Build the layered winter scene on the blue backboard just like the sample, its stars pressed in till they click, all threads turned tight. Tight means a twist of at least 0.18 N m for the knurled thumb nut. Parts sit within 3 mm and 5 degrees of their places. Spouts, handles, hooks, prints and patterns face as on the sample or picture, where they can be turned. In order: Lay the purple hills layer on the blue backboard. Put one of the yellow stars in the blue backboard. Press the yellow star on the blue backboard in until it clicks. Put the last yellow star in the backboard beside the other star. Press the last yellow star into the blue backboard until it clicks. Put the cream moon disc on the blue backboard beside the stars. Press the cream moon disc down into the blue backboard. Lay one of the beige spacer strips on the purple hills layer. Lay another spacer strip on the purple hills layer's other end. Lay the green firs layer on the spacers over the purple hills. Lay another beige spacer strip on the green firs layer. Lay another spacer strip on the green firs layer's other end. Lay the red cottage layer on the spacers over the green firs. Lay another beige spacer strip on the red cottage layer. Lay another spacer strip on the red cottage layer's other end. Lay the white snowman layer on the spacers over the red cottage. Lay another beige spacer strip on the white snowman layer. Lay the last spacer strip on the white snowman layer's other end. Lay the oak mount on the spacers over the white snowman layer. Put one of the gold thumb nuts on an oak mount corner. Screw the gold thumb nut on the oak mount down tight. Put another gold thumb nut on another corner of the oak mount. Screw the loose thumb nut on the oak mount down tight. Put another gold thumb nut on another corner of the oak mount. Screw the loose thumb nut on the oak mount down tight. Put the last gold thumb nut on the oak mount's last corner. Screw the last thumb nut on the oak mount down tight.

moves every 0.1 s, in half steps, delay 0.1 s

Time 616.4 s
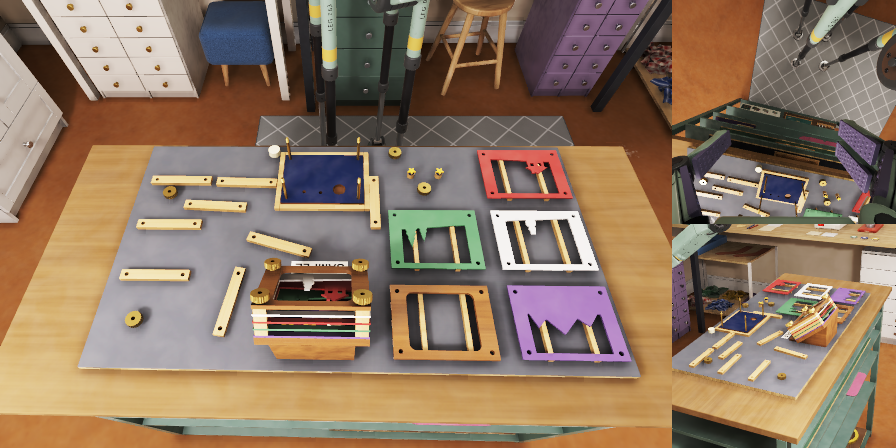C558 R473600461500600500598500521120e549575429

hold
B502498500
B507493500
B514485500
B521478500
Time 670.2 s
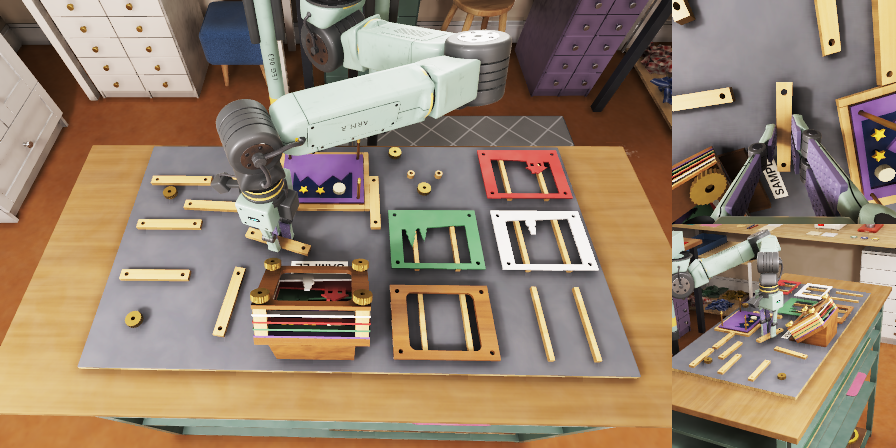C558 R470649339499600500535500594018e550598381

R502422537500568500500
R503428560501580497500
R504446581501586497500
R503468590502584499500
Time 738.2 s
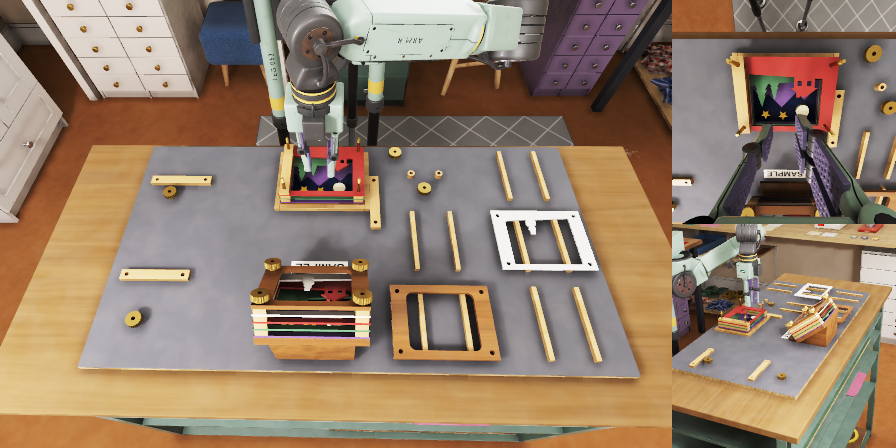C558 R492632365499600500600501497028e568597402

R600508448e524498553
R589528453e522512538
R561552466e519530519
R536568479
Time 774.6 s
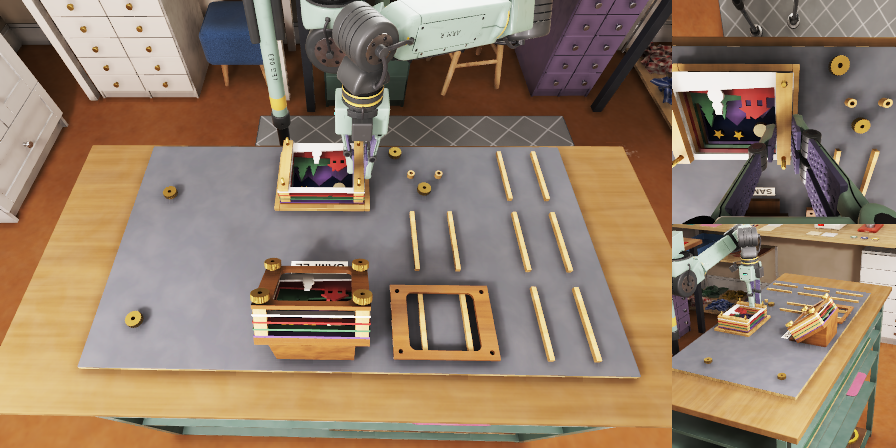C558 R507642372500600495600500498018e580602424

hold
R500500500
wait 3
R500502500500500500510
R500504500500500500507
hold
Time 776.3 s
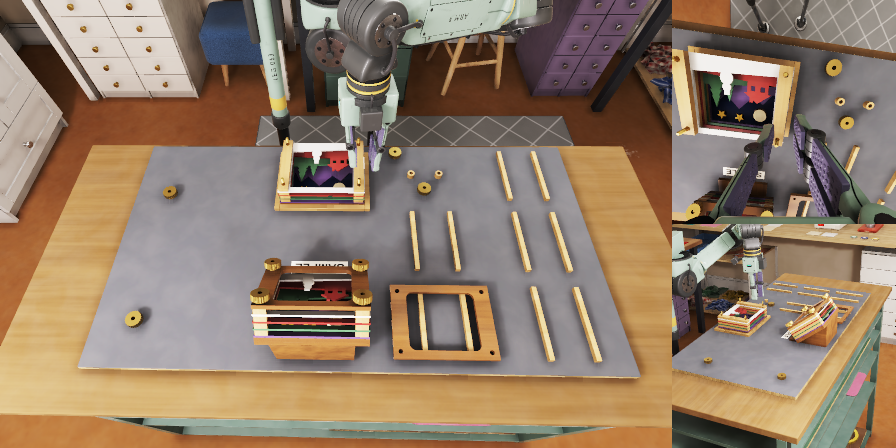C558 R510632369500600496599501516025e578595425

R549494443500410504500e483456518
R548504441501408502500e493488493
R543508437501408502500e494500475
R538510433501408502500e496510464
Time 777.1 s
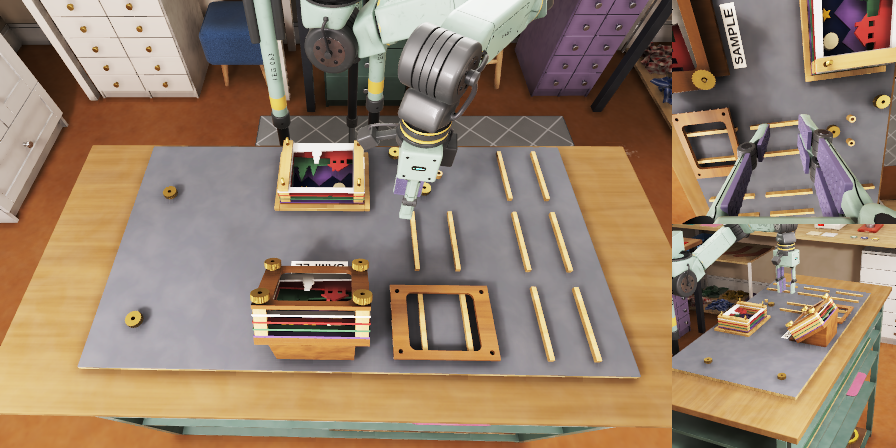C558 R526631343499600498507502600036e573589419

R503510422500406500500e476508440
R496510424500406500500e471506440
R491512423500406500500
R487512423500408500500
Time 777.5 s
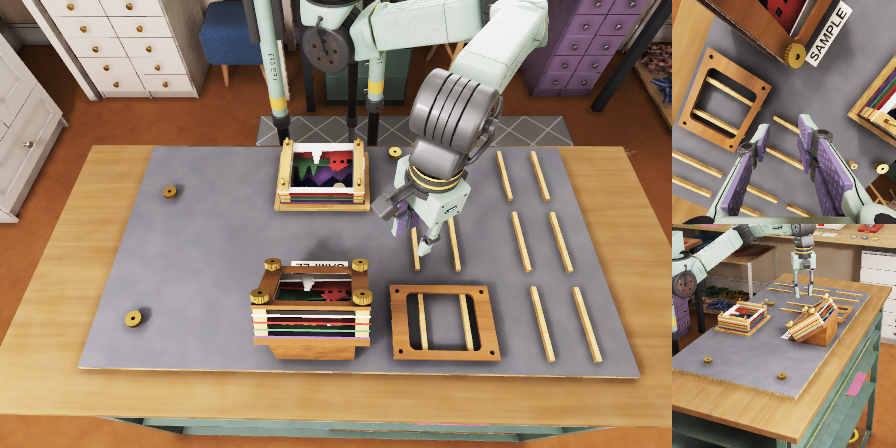C558 R527633327500600499443500582036e567590406

R482512424500408500500e461514435
R480518425500410500500e461522435
R480534432500428500500e463520445
R482544443499446498500
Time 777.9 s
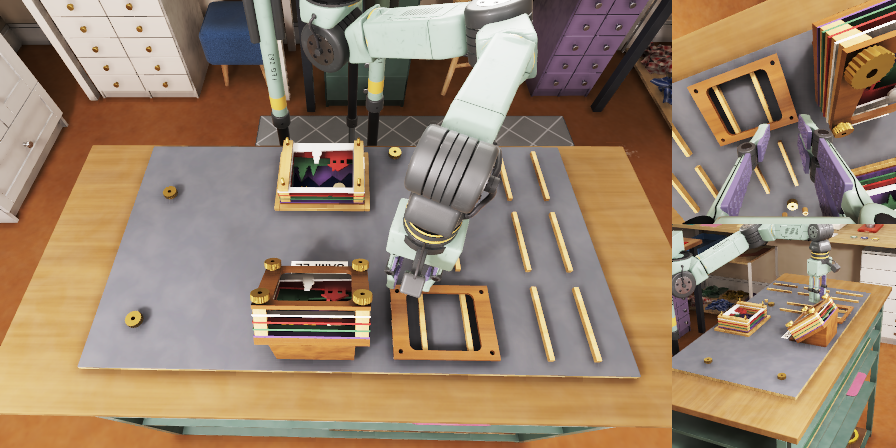C558 R524636310499600500404499528036e558591392

R488544463497470499500
R495534484
R498518497
hold
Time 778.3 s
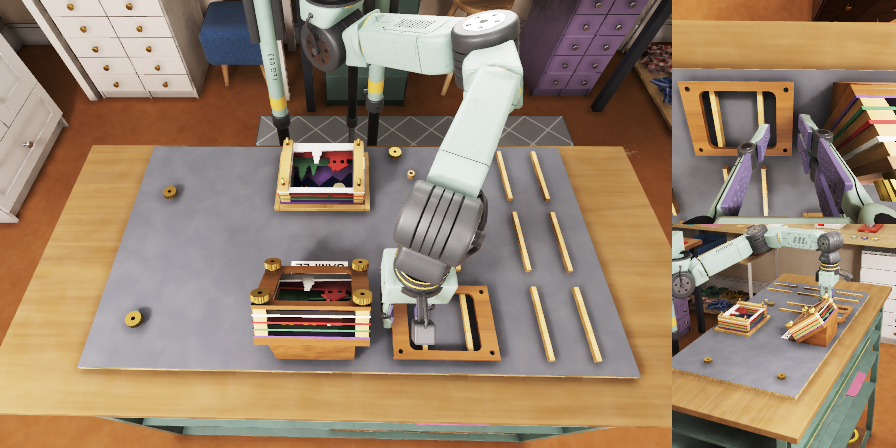C558 R522644302500600500400500502036e554595386

R498502501500500500500
hold
hold
hold
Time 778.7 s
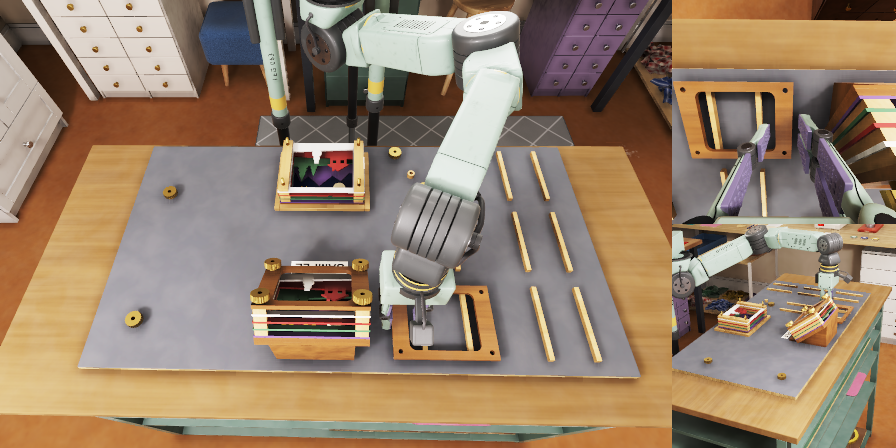C558 R521645302500600500400500502036e554595386

R500508500
R500518500
R500528500
R500530500
R500526500
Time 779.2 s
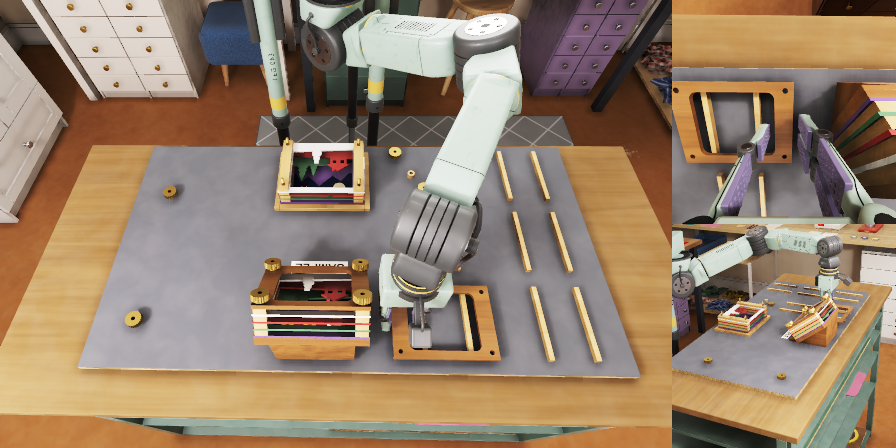C558 R521648302500600500400500502036e555596386

R500520500
hold
hold
hold
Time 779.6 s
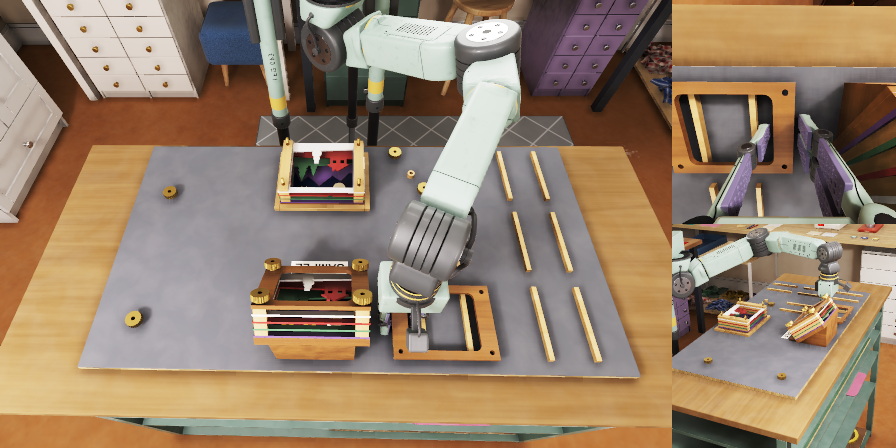C558 R521652302500600500400500502036e556598386

R500500500500500500483
hold
R500500500
hold
hold
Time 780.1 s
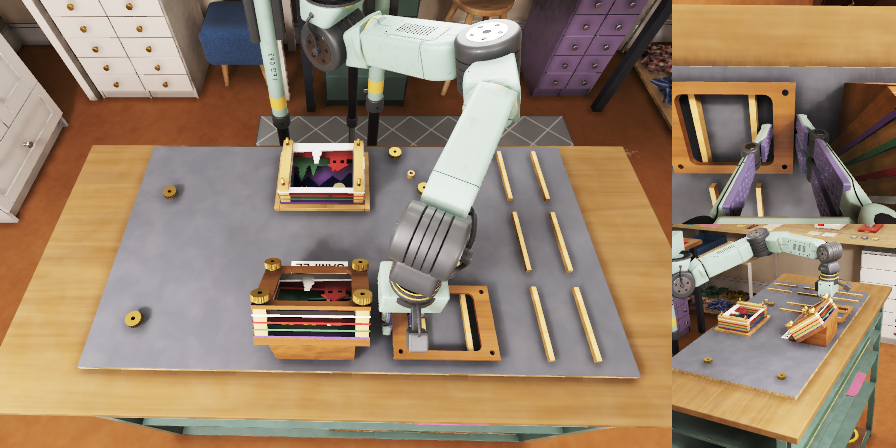C558 R521652302500600500400500502026e556598386

hold
R500500500500500500493
R500500500500500500504
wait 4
R500484500
R500466500
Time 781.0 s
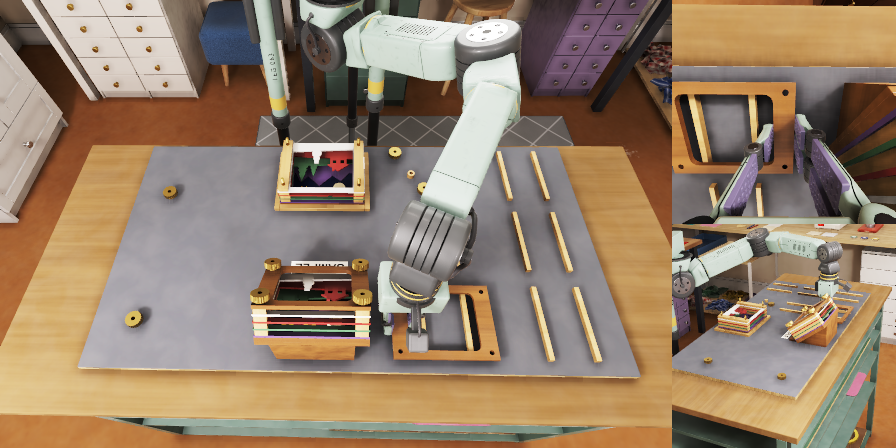C558 R521652302500600500400500502024e556598386

R500436500
R499412503
R495396508
R490392514
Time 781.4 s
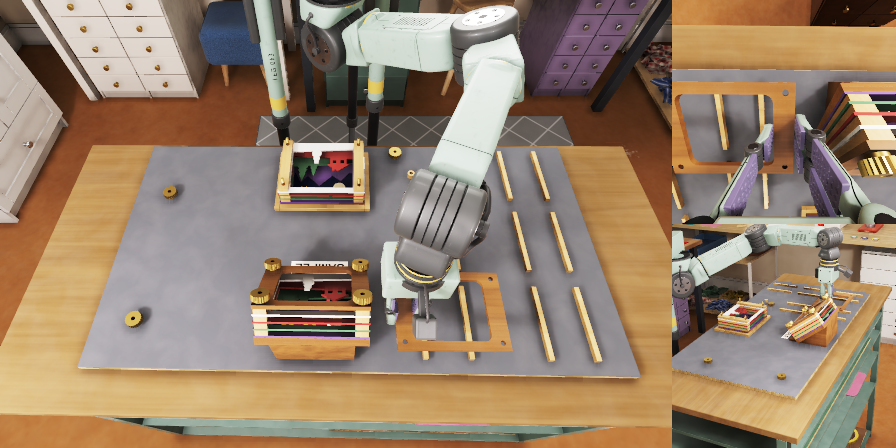C558 R521637303499600499400499502024e553593386

R479398530
R467412549
R453440571e512474533
R442470584e528494532
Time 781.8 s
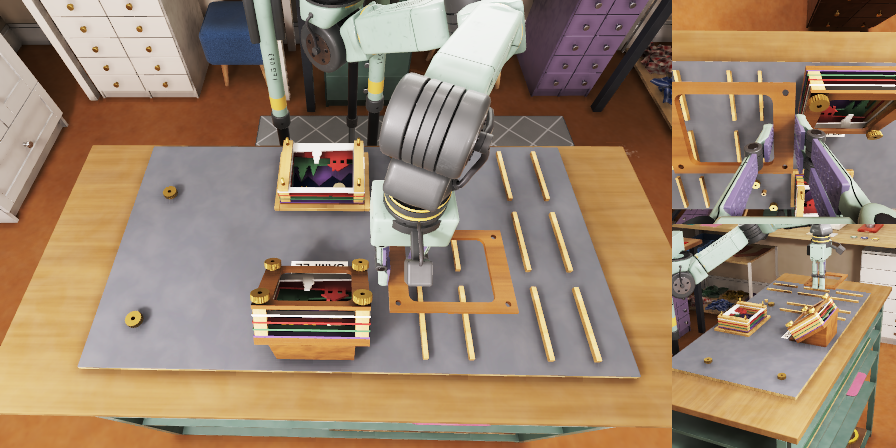C558 R516617311500600499400500502024e550583390

R439498591e533498536
R436514593e533510529
R438520592e531522518
R436522593e526516519
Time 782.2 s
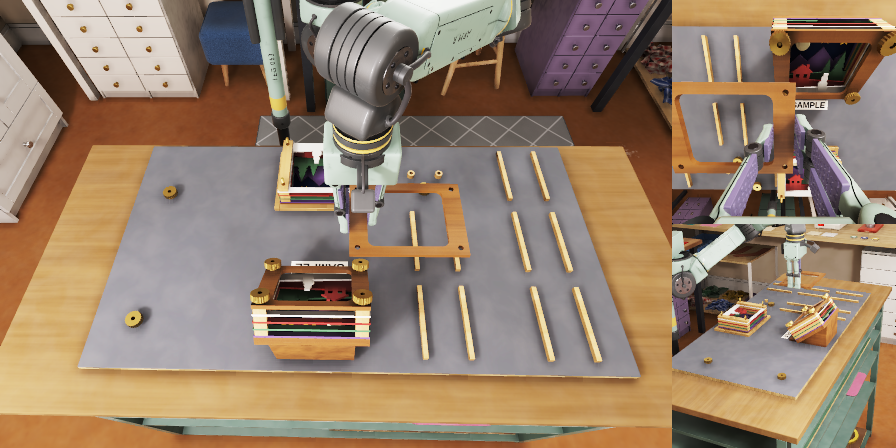C558 R503616330500600499400500502024e556582397

R435522596
R436522593
R434522594e511518498
R434522594e507522488
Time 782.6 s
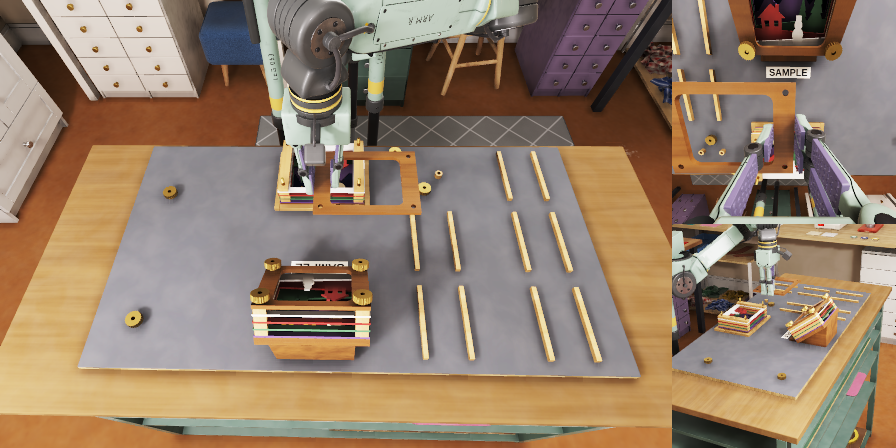C558 R490621350500600499400500502024e560583402

R436528593e500508493
R438534592e496508486
R449542576e496526472
R460548556e496526472
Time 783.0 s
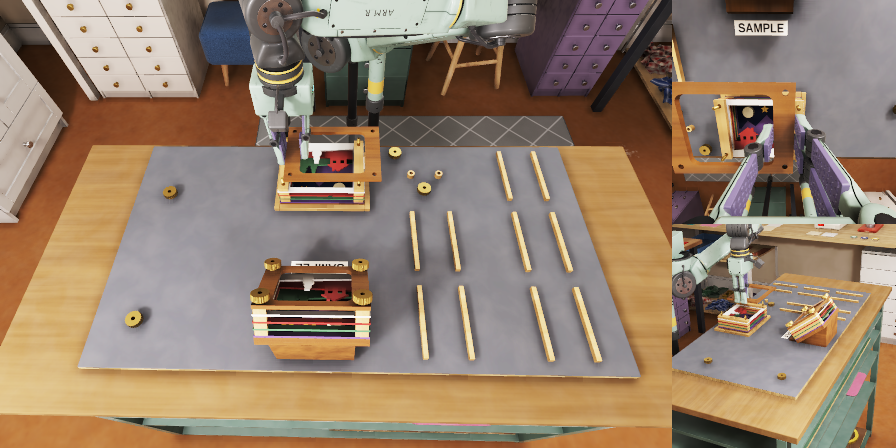C558 R477626369500600499400500502024e560585400

R476544532
R491532513
R498518504
R500506500
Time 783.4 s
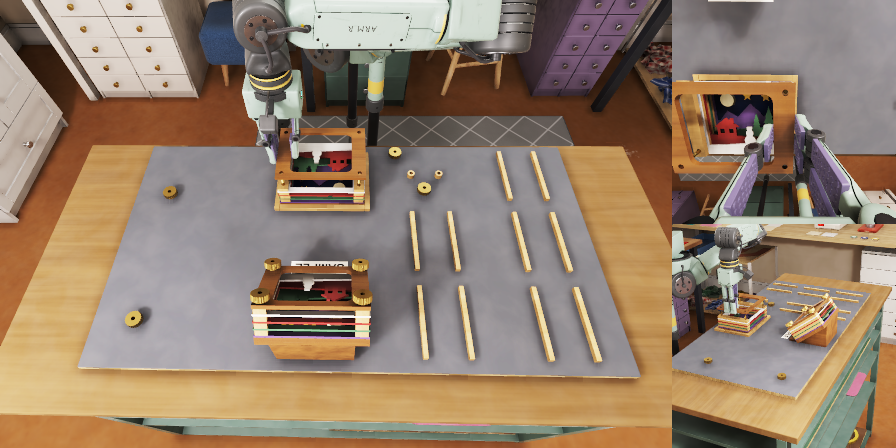C558 R473635375500600500400500502024e560589396

hold
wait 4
R500502500
R499504498
R499506498
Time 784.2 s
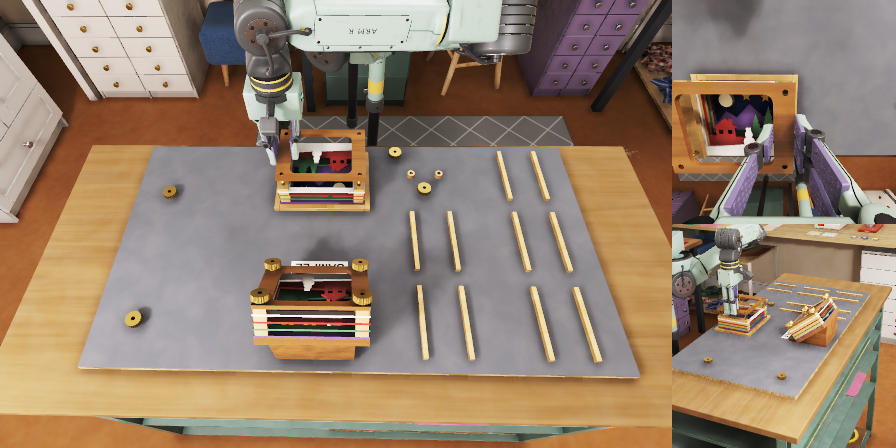C558 R473635375500600500400500502024e560589396

R500508500
R500510500
R500510500
R500510500
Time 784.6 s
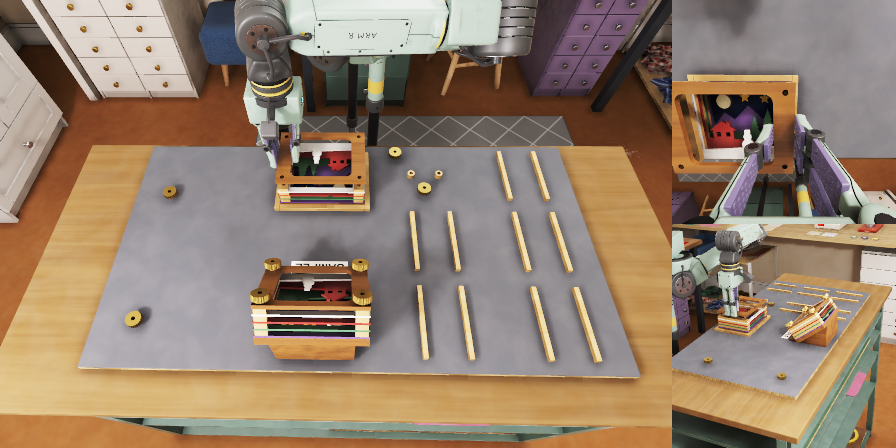C558 R473637375500600500400500502024e560590396

R501510502
R501508502
R500508500
R499510498
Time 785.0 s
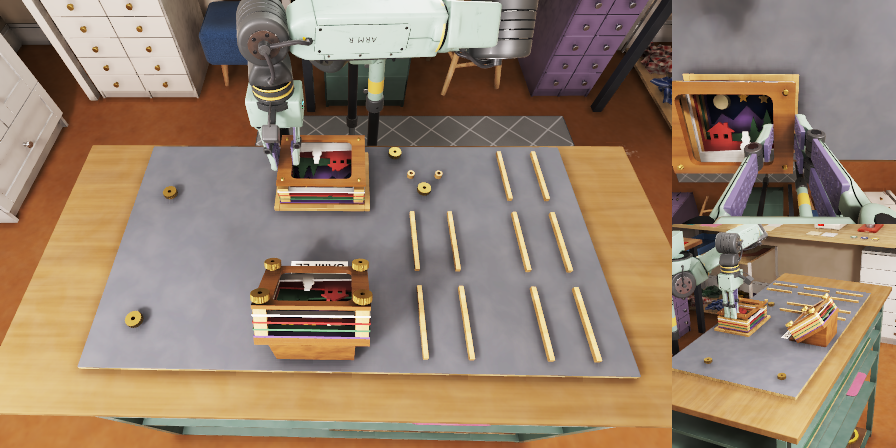C558 R473639375500600500400500502024e561591396

R500510500
R500506500
hold
hold
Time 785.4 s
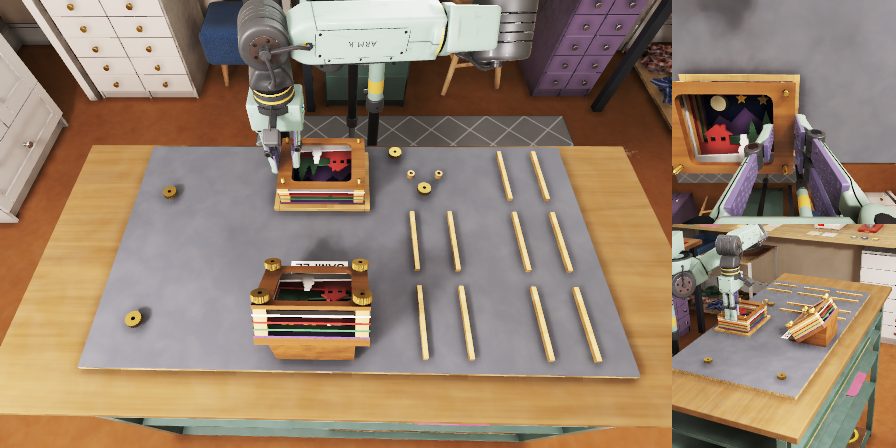C558 R473641375500600500400500502024e561591395

R500500500500500500510
R500500500500500500509
hold
hold
hold
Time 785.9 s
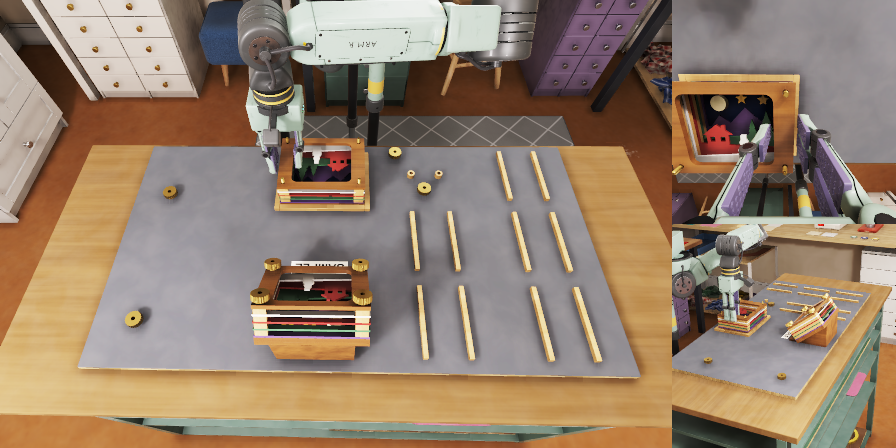C558 R473641375499600500400500502034e561591395

hold
R500488500
R501474502
R510458501500498500500
R525450498500492500500
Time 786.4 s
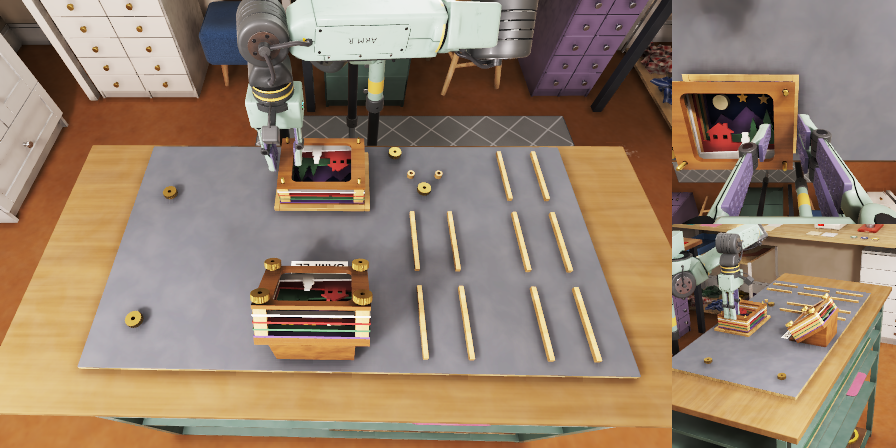C558 R473638375499600500400499502034e560590396

R552462495500478500500
R581480493500464500500
R599498496500454500500e556522580
R605508497502450499500
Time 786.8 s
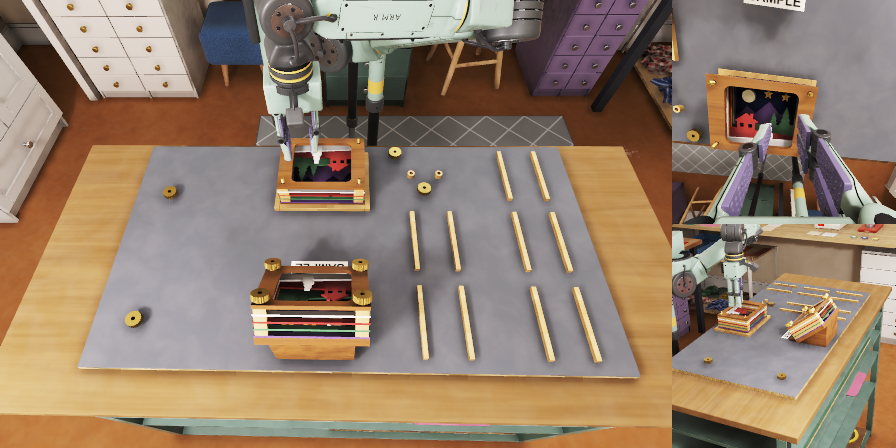C558 R483630374499600499401499487034e567589405

R604514503502448499500
R602516511502446499500
R600516526499446498500
R597516540499446498500
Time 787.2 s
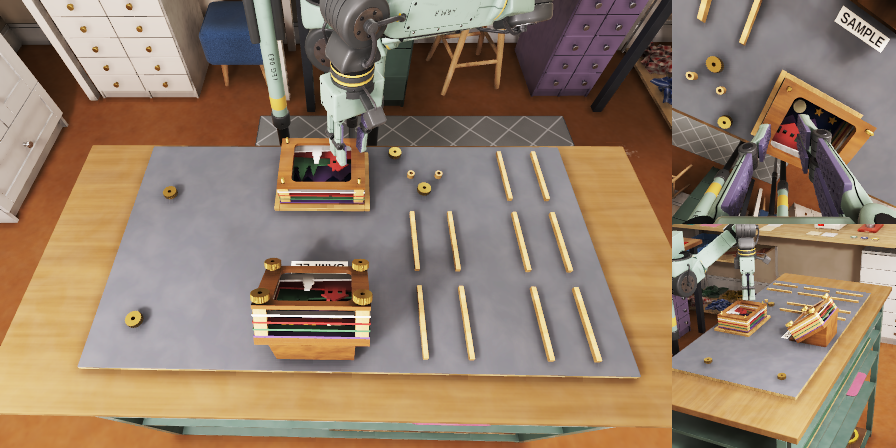C558 R506633375499600500413499451034e578594425

R582518557502448499500
R566522570502450499500
R543534560501464497500e496504605
R524546542501478497500e490494580
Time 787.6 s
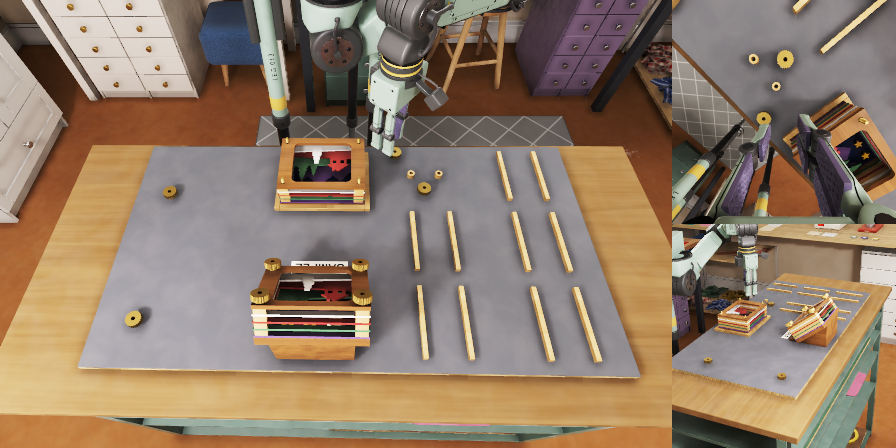C558 R523637386499600500438499422034e582599451

R510542520502488499500
R504530507
R501514502
R500504500
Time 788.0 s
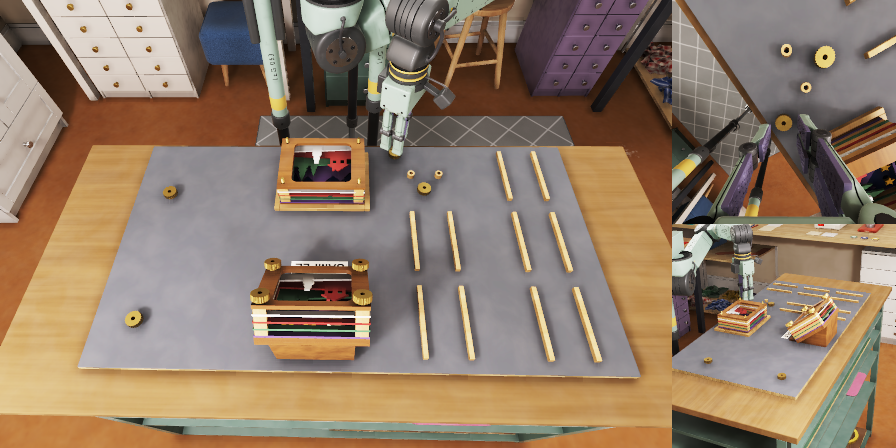C558 R527645391500600500447500415034e581600462

hold
hold
hold
R500508500
R500518500
